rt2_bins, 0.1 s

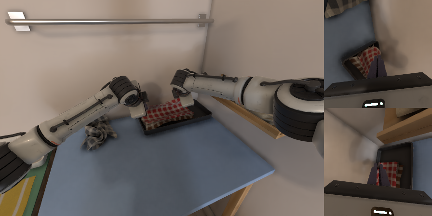R 790 -114 89, 74 -19 -65, -67 -27 -69, 8. L 712 79 88, 74 -11 -67, 67 27 70, 2. Base. Head 0 32. Camera 160 0 428, 85 0 -53, 0 -100 0

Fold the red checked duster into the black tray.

0 126 127 126 127 131 128 245 126 127 127 127 131 128 255 128 128 128 128 128
